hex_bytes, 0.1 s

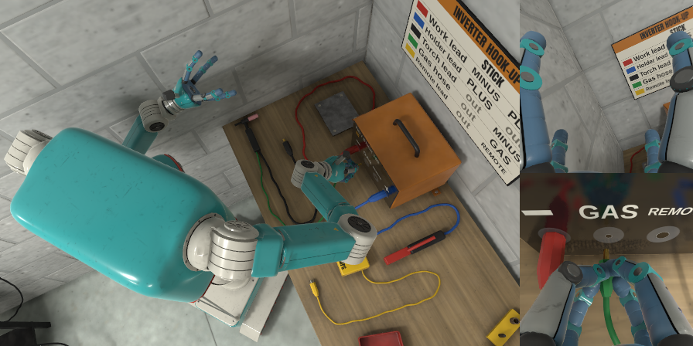R 105 1220 485, 73 61 32, -12 57 -81, 5, tips 0 -3 120, 6 0 123, 0 15 121, -15 0 121. L -250 811 598, 90 -30 31, 21 -31 -92, 126, tips 0 73 123, 73 0 123, 0 -73 123, -73 0 123. Base. Camera 1291, -16 92 36, 99 17 0

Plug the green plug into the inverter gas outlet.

81A7ED82480E80D7FEFFF800800800800800800800800800800800800800800800800800800000800800800800800800800800800800800800800800800
